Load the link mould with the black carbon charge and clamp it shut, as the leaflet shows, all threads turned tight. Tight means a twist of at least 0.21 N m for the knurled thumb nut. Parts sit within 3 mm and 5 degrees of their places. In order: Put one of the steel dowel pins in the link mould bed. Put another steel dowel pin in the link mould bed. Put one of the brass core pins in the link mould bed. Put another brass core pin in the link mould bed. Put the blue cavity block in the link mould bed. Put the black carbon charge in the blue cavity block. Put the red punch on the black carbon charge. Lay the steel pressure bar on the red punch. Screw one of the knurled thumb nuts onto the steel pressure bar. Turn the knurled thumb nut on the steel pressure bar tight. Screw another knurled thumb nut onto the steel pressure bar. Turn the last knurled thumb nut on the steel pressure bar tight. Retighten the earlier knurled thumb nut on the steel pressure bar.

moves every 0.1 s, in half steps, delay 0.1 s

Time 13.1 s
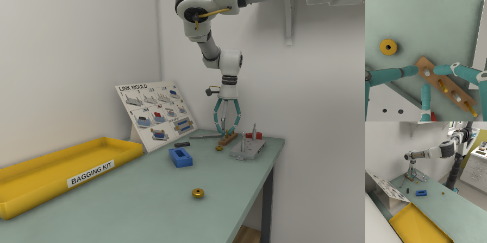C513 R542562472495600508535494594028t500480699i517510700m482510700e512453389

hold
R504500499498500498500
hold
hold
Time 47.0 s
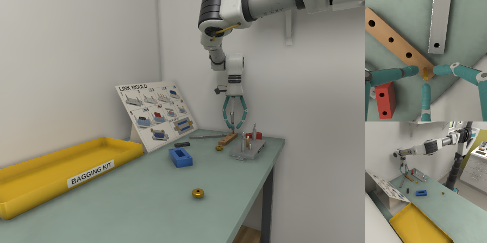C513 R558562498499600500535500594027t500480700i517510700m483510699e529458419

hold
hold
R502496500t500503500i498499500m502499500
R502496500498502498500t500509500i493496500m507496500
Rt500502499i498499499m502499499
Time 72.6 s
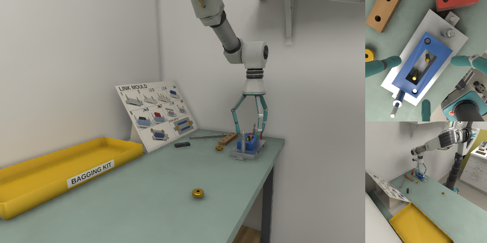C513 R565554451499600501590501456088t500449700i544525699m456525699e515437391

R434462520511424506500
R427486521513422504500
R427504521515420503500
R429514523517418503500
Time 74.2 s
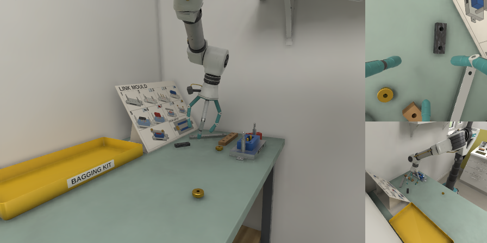C513 R515557466479595522510479597088t500449700i544525699m456525699e511439377

R431518520519450493500
R446514518513464496500
R469508510508480497500
hold
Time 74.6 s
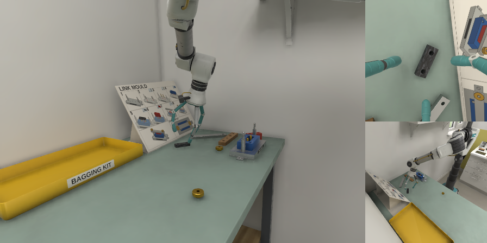C513 R501561470475593526477468592088t500449700i544525699m456525699e510444376

hold
hold
R497506505490500492500t500502500i499499500m502499500
R490516512481498483500t500505500i496497500m504498500
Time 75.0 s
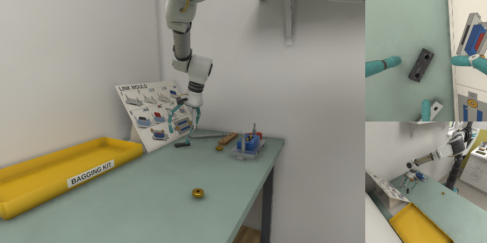C513 R499561471475593527473467590088t500449700i544525699m456525699e510445376

R481526520466498469500
R484532523459500463500t500505500i496498500m504497500
R489534520466500467500t500505500i495498500m504497500
R496532513478500478500t500505500m504497500
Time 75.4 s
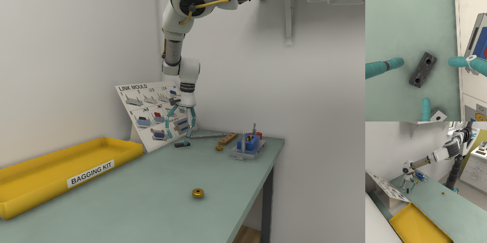C513 R497567473493599507468491594078t500455700i540523699m461523699e512457388

R501520504t500505500i496498500m504498500
Rt500505500i496497500m505498500
Rt500505500i496497500m505498500
Rt500505500i496497500m504498500
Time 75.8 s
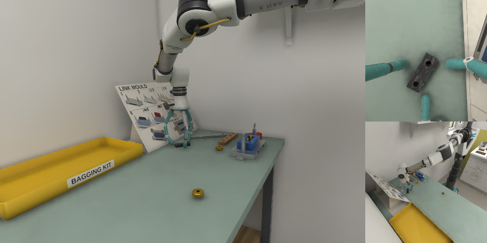C513 R497571474500600500468500595067t500461700i535520699m465520700e514460392

Rt500505500i496498500m504497500
Rt500506500i496498500m504497500
Rt500506500i496498500m504497500
Rt500506500i496498500m505498500
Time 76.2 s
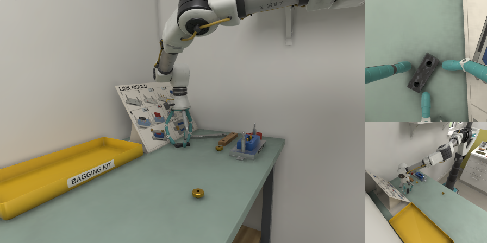C513 R497571473500600500468499595055t500467700i530517700m470517700e514460392

Rt500506500i496498500m505498500
Rt500506500i496498500m505498500
Rt500506500i496497500m504497500
Rt500506500i496497500m504497500
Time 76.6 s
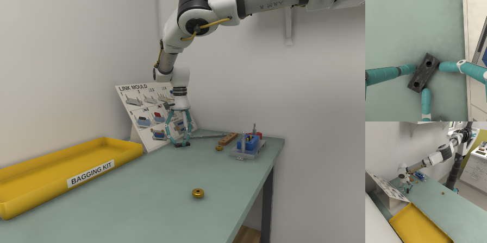C513 R497571473500600500468499595042t500475700i526515700m476514700e514460392

Rt500506500i496497500m504497500
Rt500501500i495498500m505497500
Ri495497500m500500499
Ri495497499
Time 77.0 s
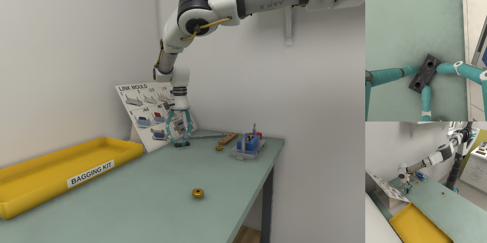C513 R497571473500600500468499595033t500479700i521513700m480512700e514460392

Ri495496499
Rt500503499i499498499m500499500
Rt500507498i494496498m506496499
Rt500511496i490493496m511493497
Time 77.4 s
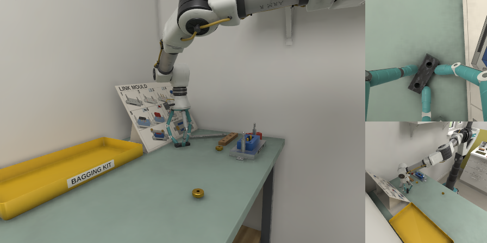C513 R497571473500600500468499595032t500479700i518511700m479513699e514460392

Ri490493497
Rt500510497i493492497m506494498
Rt500509498i495491498m503494499
hold
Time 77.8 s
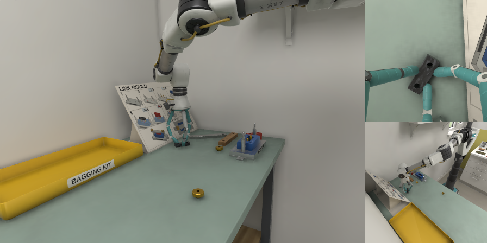C513 R497571474500600500468499595025t500480699i514511698m485511698e514460392

hold
R504496497
R503496495i496491498m502494499
hold
hold
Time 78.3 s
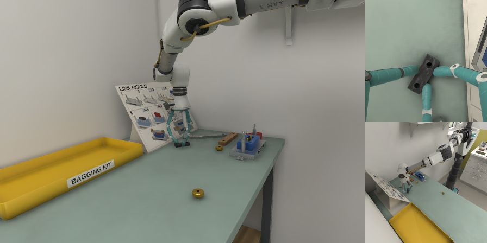C513 R497571473500600500468499595025t500479700i515510699m484511698e513460392

Ri497491498m501494499
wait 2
R511478496500498500500
R525458492500494500500
R558446482500486500500i497491498m500493499e494464487
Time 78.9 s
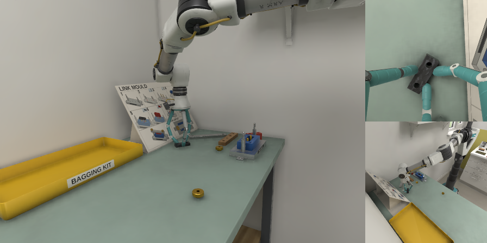C513 R497570473500600500468499595026t500479700i515510699m484510698e513459391

R588446470500478500500e492452479
R613452464500470500500
R625460460500464500500
R627466459500460498500
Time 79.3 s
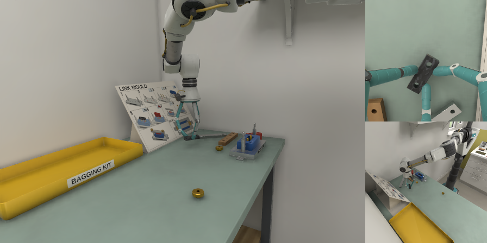C513 R510562469499600501457499590026t500479700i515510699m484510698e512451386

R627468459500456498500
R626470457498456498500
R629470459498456498500
R629470459498460498500
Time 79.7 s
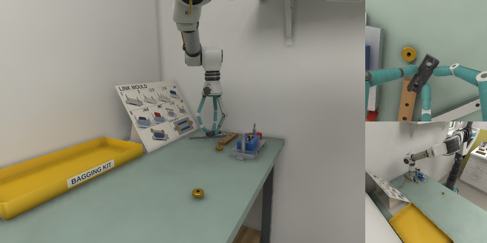C513 R531556462499600501436499577026t500479700i515510699m484510698e511444383

R627474459500462498500e510480523
R617484461500468498500e511486528
R600496466500476500500e512498534
R567510478500484500500e510506531
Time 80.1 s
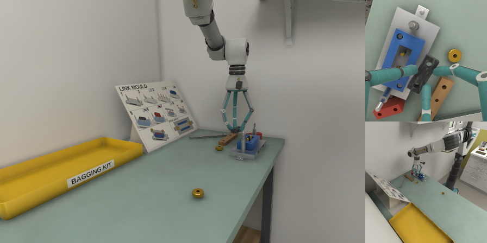C513 R553552455499600501420499560026t500479700i515510699m484510698e512440385

R538522487
R515518495498496498500
R506510499
hold
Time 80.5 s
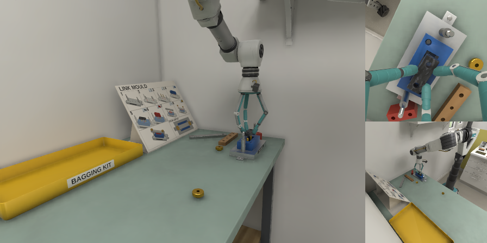C513 R562555452499600500416499554026t500479700i515510699m484510698e514440390

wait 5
R502498500
hold
hold
R502500500502500498500
R498504498501498496500
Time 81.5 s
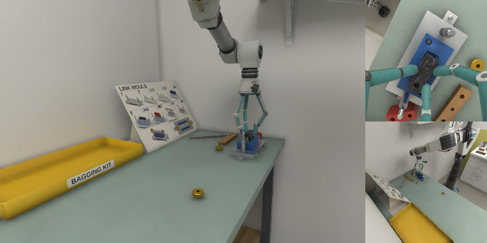C513 R562556453500600500416500554026t500479700i515510699m484510698e514441390

R497508496501498494500
R498510498
R502510500
R502512500
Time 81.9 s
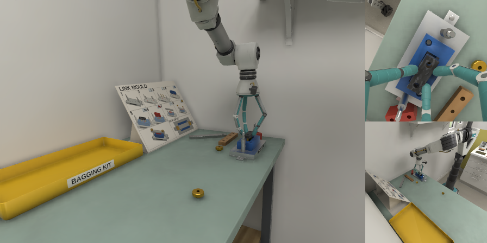C513 R561557453503600500415502553026t500479700i515510699m484510698e513441388

R502512500
R502510500
hold
hold
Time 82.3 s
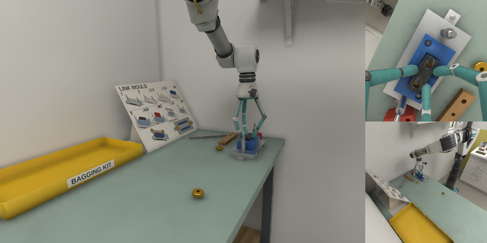C513 R561559453503600500416502553026t500479700i515510699m484510698e513442389

hold
Rt500510497i498493498m500495499
Rt500504499i499497500m500498500
Rt500499500i501500500m499500500
Rt500499500m499501500
Rt500498500i502501500m498501500
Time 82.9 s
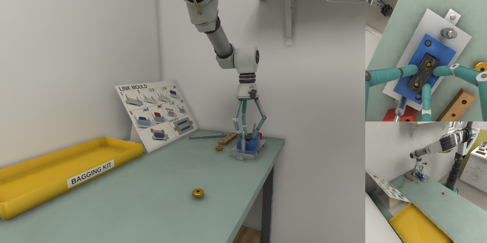C513 R561560453503600500416502553027t500478700i515510699m484510698e513442389

Rt500498500i503501500m497501500
Rt500496500i505502500m496502500
Rt500491499i510505500m491505500
Rt500488500i514507501m487507501
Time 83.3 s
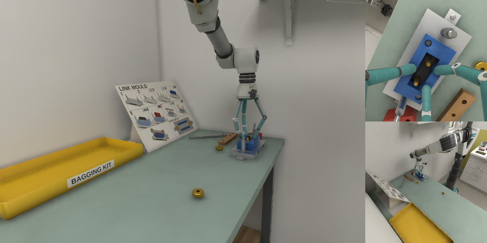C513 R561560453503600500416502553033t500475700i518512699m481512699e513442389

hold
Rt500495500i509504501
R502498498i506503500
Ri506503500
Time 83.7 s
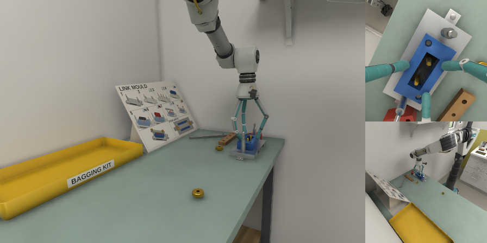C513 R561560453503600500416502553059t500463700i530518699m468518699e513442390

hold
hold
hold
R504496499i500500501
R504478501500502502500
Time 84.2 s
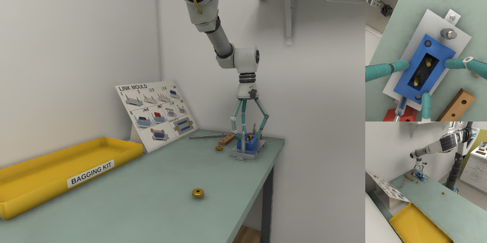C513 R561560453503600500416502553064t500462699i535520699m468519699e513442389

R507454507502506502500i499499501
R521430527509520503500i498499500
R537420548515536505500
R553424570520550511500i498499499
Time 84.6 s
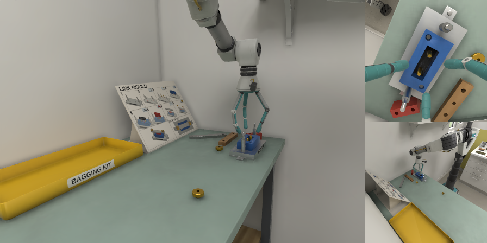C513 R563552455502600503419500559063t500462699i534519700m468519699e513441388

R559436583523560514500
R562458588525564516500
R562484586526564518500
R551528570524560520500
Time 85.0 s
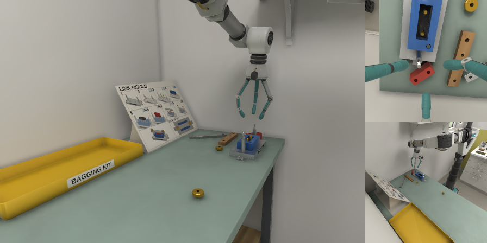C513 R573542473497598519450482585062t500462699i532519699m468519699e517442398

R537570546520556521500
R520586523515544518500
R509578506512530512500
R504548499507516507500
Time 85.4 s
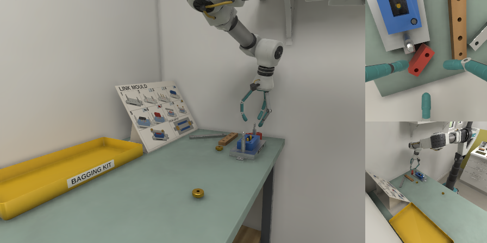C513 R577553480493595529476470592062t500462699i532519699m468519699e520444406

R501522496505508503500
hold
hold
hold
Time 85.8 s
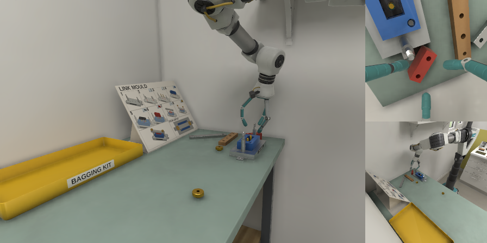C513 R577557480493594532482467593062t500462699i532519699m468519699e522444408

R498514511477500496500t500502500i499499500m501499500
R496530523456498492500t500505500i496498500m504497500
R495546531447498489500
R499550527454500490500t500505500i496498500m504498500
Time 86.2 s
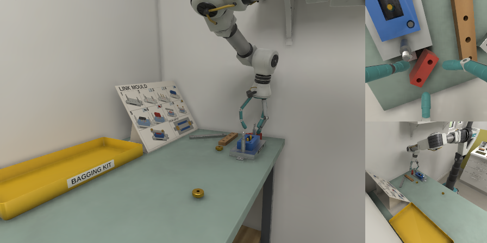C513 R577561481495598517481483597056t500465700i530517699m470517700e524446411

R500534514470500493500t500505500i496498500m505498500
Rt500505500i496498500m505498500
Rt500505500i496498500m504497500
Rt500505500i496498500m504497500
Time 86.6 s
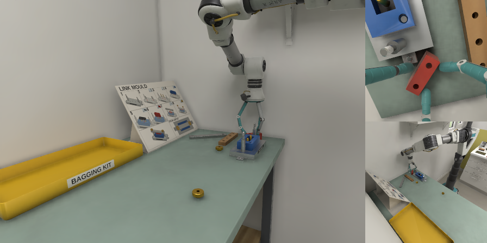C513 R576567483500600499480501598044t500472700i525515699m476514699e530450420

R502498498t500505500i496498500m504497500
Rt500505500i496498500m504498500
Rt500505500i496498500m505498500
Rt500501500i497498500m504498500
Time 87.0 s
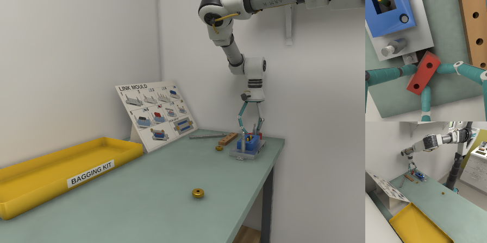C513 R577567483500600500480500598034t500477700i521512699m480512700e530450420

Rt500499500i497497500m500499500
Ri496497500m499500500
Ri496497500
Ri496497500
Rt500503499i499498499m503498499
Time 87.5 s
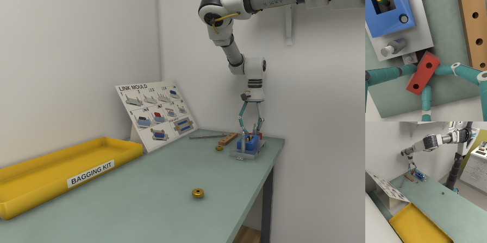C513 R577567483500600500480500598031t500476700i517511700m481512700e530450420

Rt500508498i494496498m508495498
Rt500512497i490493496m513492496
Rt500511497i490493496m510493496
Rt500512496i492491496m507492497
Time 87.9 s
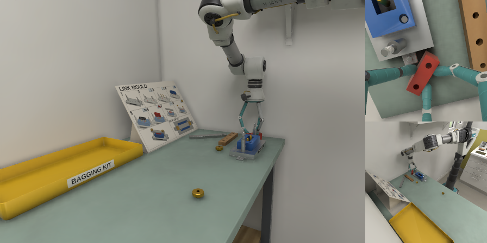C513 R577567483500600500480500598025t500478699i513510699m486510699e530450420

Rt500511497i495491498m503492499
Ri496491498m502492499
R501496496
Ri497490498m502491498
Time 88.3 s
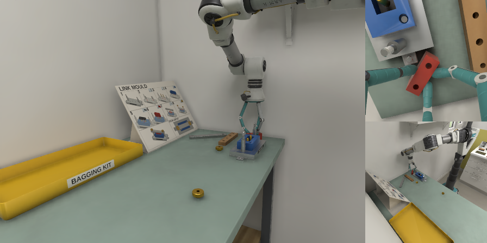C513 R577567483500600500480500598021t500478699i511509698m489510698e530450420

hold
hold
R502470498i498490498m501492499
R502440498
R502396498i493494497m507494497
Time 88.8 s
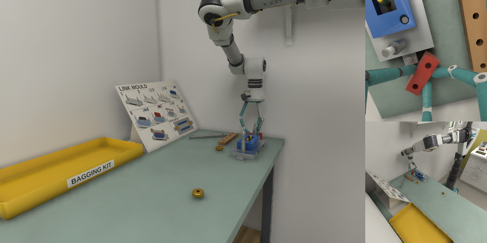C513 R576565483500600500480500598022t500477700i511508698m488509698e529449419

R501368492
R492354475
R479364451
R461408418500492500500i496492498m504493498
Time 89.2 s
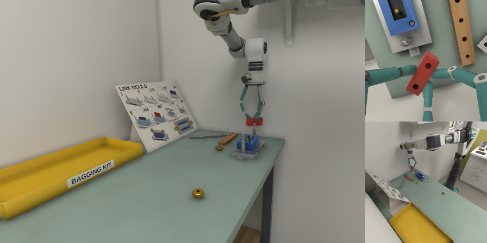C513 R576546482500600500480500598020t500477699i509509698m490509698e525447413

R449458395500480500500
R449500393498456500500
R455522408498434500500
R467536427498418500500i495493497m505493497
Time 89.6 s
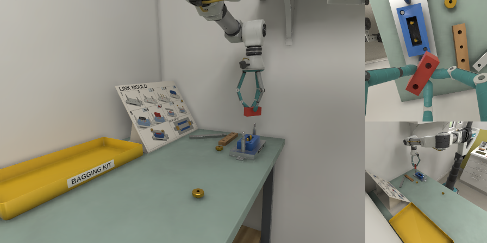C513 R568536466499600501469499595020t500477699i509509698m490509698e516441396

R473544440500414500500
R480548455500424500500
R484550468500438500500
R493546483498458498500
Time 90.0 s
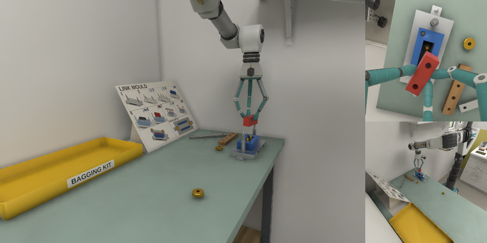C513 R563543455499600500428499570019t500477699i509509697m491509697e513439387

R499538492500476500500
R502522498500490500500
R504508497
hold
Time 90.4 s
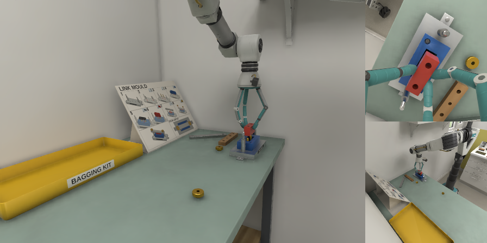C513 R561551452500600500416500554019t500477699i509509697m491509697e513440387

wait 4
R504498499
R504498501
hold
Ri496492498m503493498
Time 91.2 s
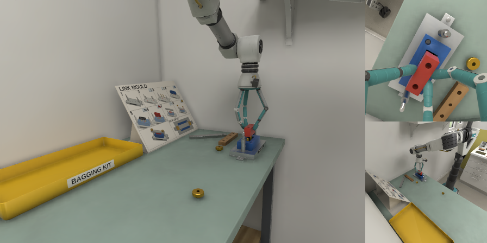C513 R561551452500600500416500554019t500477699i509509697m491509697e513440388

hold
hold
R502500500500498498500
R500504500497498496500
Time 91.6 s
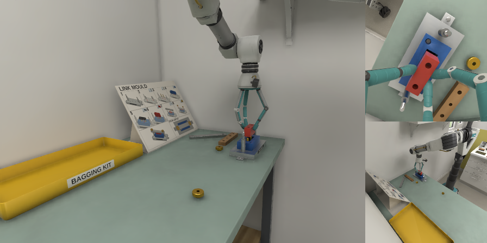C513 R562551453500600500416500554019t500477699i509509698m491509697e513440388

R498508500497498492500
R498510500
R500510500
R502510500
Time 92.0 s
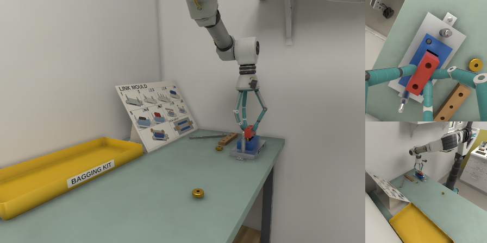C513 R561553453503600498415504553019t500477699i509509698m491509697e513441387

R504512499
R502512498
R502512498
R502510500
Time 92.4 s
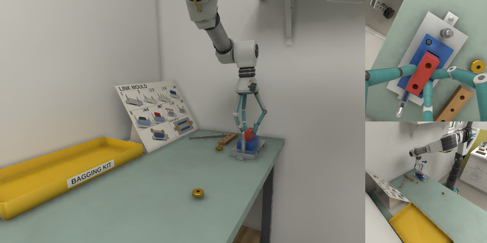C513 R561555453503600498415504553019t500477699i509509698m491509697e513442388

R504512499i495493498m504494498
R504510499
R504510499
R504510499
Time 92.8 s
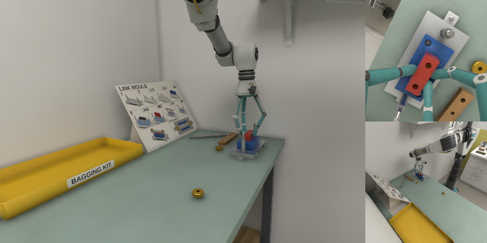C513 R561558453503600498415504553019t500477699i508509698m491509697e513442389

R504508499
hold
hold
Rt500510497i497493497
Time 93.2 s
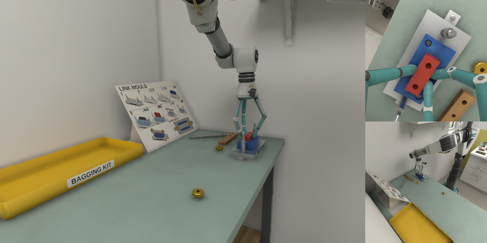C513 R561559453503600498415504553019t500478699i508509698m491509697e513443390

Rt500505499i498497499m502497499
Rt500499500i501500500m499500500
Rt500499500i501500500m499501500
Rt500498500i502501500m498501500
R502494500t500498500i502501500m498501500
R502472500500504502500t500496500i504502500m496501500
R499450504502508502500t500491500i514505501m487505501
R484438527509520505500t500487500i519507502m482507502
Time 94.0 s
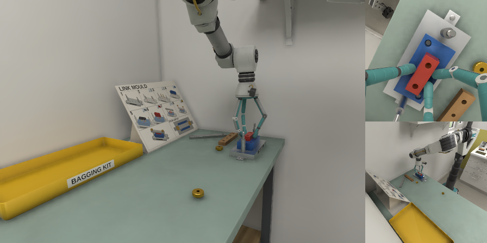C513 R561558453503600498416504554026t500474700i511511698m488511697e513443389

R465444553514534508500t500486500i520508502m481508502
R449470578519546513500t500493500i513505501
R440500588519554517500t500499500m494503500
R439522592520558521500t500501500
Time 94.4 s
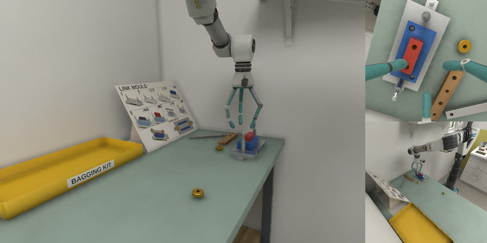C513 R555549461500600505426496568065t500458700i532520700m468519700e513441387

R441532590521560525500t500501500m499500500
R442534587521560527500m499500500
R442536587519560527500
R441536590517554527500e519514547
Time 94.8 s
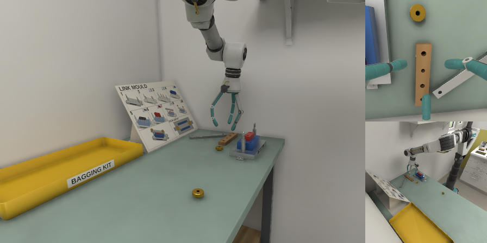C513 R544554478491598518456479587067t500460700i534520700m466520699e514443392

R440534588515548526500
R450528574510536521500
R463520555507524515500
R481510532
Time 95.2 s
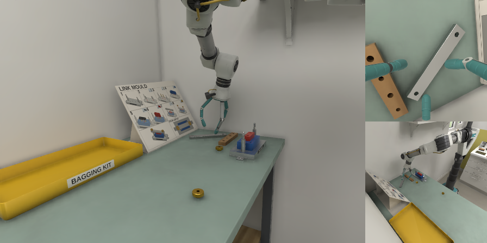C513 R532561493484594530488468594067t500460700i534520700m465520699e517445399

hold
R500498502
hold
hold
